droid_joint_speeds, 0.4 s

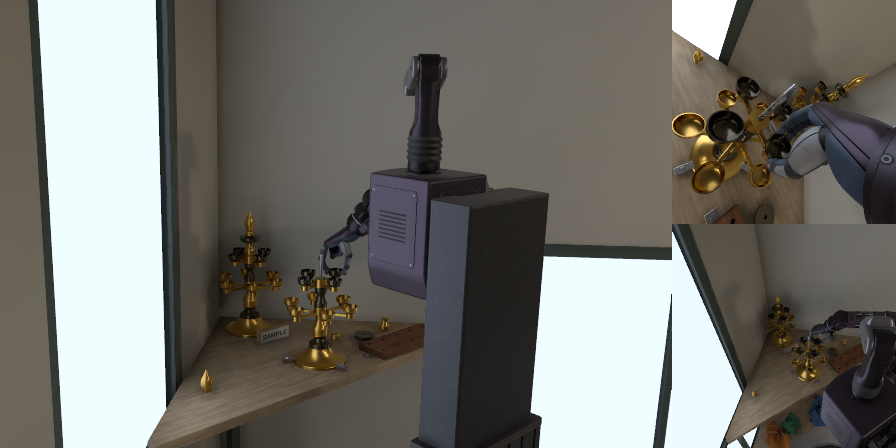R joints 64 65 -71 124 60 -60 31, 459 -171 229, 0 -1 -100, 87 50 0, 30, tips 13 18 104, 20 60 105, 6 60 105, -8 35 48, -18 34 43. Torso joints 805. Base. Camera -804 1033 704, 71 -68 -20, -69 -73 2

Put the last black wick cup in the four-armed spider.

[-0.03, 0.00, -0.01, -0.01, -0.03, 0.03, 0.00, 0.81, -0.003, -0.033, 0.008, 0.001, 0.019, 0.003, 0.000, 0.017, 0.004, 0.000, 0.000, 0.000, -0.001, 0.002, 0.000, 0.000, 0.000, 0.000, 0.000]
